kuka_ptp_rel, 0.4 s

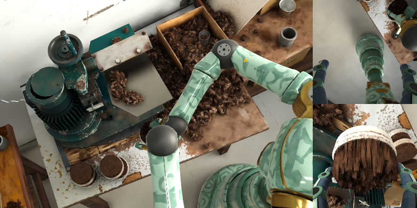R joints 89 24 -106 99 53 -69 -3, 456 -26 198, 47 0 -88, 0 100 0, 75, tips 0 -43 98, 0 42 98. L joints 126 38 -93 101 -62 102 -25, 357 105 466, 0 0 -100, 0 -100 0, 83, tips 0 50 96, 0 -49 97. Torso joints 410. Camera 264 283 1341, 17 -33 -93, -94 -33 -6

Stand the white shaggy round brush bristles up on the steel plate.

R: PTP_REL {A1 8.70, A2 11.87, A3 2.95, A4 7.75, A5 9.44, A6 0.04, A7 -12.97}
R: GRIP(59.6)
L: PTP_REL {A1 0.14, A2 -0.08, A3 0.06, A4 -0.22, A5 0.10, A6 0.17, A7 -0.08}
SET_torso({t1 -1.3})
